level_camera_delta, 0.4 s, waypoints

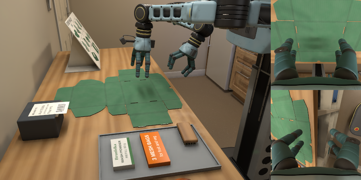R 195 391 1012, -49 87 -8, 86 50 14, 68, tips 19 -41 127, 19 43 129, -19 43 129, -19 -43 129. L 10 329 873, -12 99 -2, -16 0 99, 112, tips 19 66 131, 19 -66 131, -19 -66 131, -19 66 131. Base. Camera 1322, -1 44 90, 100 2 0

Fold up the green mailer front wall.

R500514492500500500468t500514484i500482480m500482480r500518480 L466570464498500509500 B500500500
